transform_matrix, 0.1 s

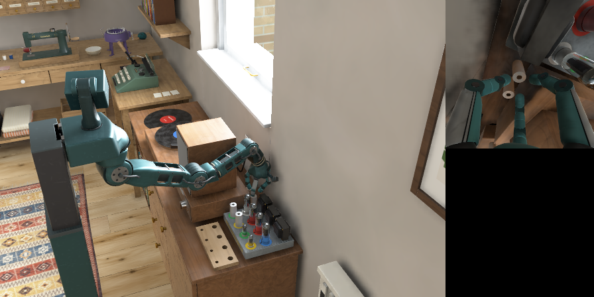R 687 105 83, -14 11 -98, -98 13 16, 38, tips 0 -27 152, 24 14 152, -24 14 152. Base. Camera -38 -1359 1295, 31 79 -52, 92 -38 -2
matrix: -0.145 -0.979 -0.144 0.687 -0.986 0.130 0.106 0.105 -0.085 0.157 -0.984 0.083; gripper: 0.038; thumb: 0.000 -0.027 0.152; index: 0.024 0.014 0.152; middle: -0.024 0.014 0.152
base: 0.000 0.000 0.000

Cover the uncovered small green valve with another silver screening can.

matrix: -0.145 -0.979 -0.144 0.687 -0.986 0.130 0.107 0.105 -0.086 0.157 -0.984 0.074; index: 0.024 0.013 0.152; middle: -0.023 0.014 0.152
